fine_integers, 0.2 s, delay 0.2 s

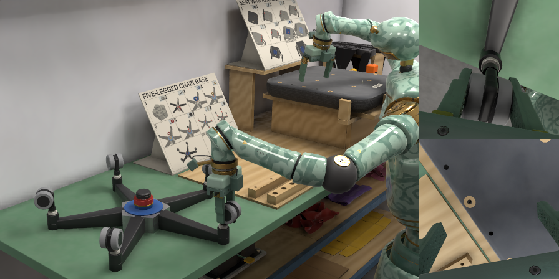R 478 -329 274, 18 -15 -97, -64 -77 0, 110. L 536 534 84, -4 0 -100, -15 -99 0, 42. Base. Camera 103 1836 758, 33 -89 -32, -94 -35 0
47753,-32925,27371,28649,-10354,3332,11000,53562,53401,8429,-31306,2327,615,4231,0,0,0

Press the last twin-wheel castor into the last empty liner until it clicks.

47697,-32965,27352,28654,-10356,3333,11000,53505,53377,8180,-31321,2329,414,3235,13,-22,4
